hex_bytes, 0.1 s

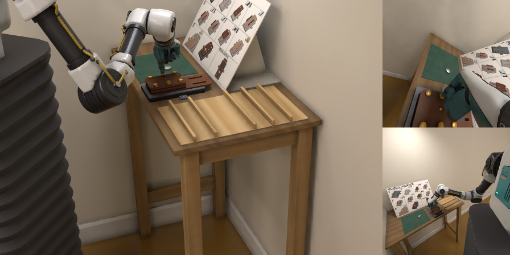R -119 794 1755, 0 100 1, 2 -1 100, 0, tips 21 44 80, 17 50 125, 6 44 74, -10 40 66, -22 39 60. Base. Camera 851, -2 50 87, 100 4 0

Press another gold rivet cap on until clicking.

7BB7617D5805805800FFF800800800800800800800800800800800800800800800800800800
